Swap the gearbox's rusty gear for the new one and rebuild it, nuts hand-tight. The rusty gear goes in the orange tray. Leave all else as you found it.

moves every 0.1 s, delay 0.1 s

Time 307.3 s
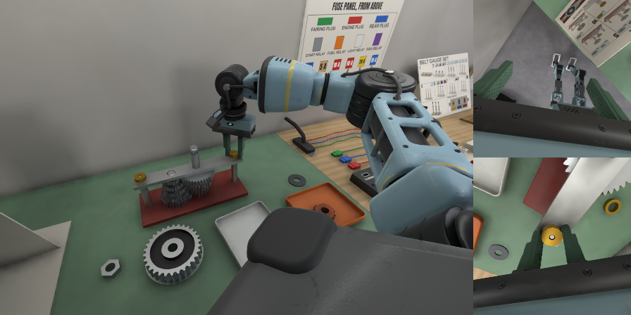C535 R498594383500600501409500540029e569539351 L398526222500600500559500581110e424483150 E446536

R499500500500516501500
R499500500500516501500
R499500500500516501500
R499500500500516501500e501497500
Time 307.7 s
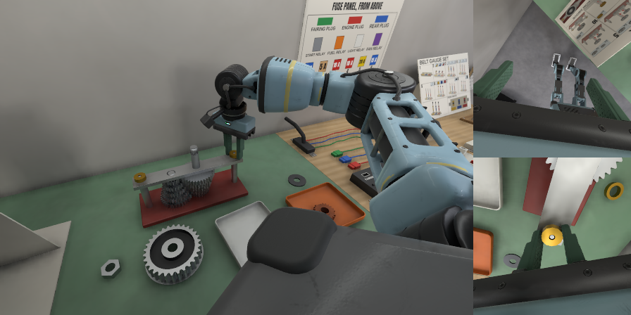C535 R498594383501600501423500564029e569539351 L398526222500600500559500581110e424483150 E446536

R499500500500516501500
R499500500501516501500
R499500500501515501500
R499500500500511501500
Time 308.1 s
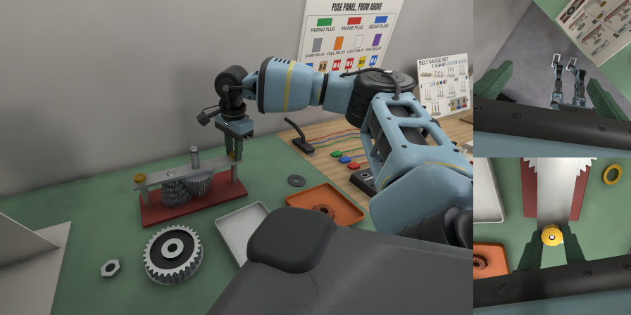C535 R498594383501600501439500579029e569539351 L398527222500600500559500581110e424483150 E446536

R500500500500498500500
hold
hold
hold
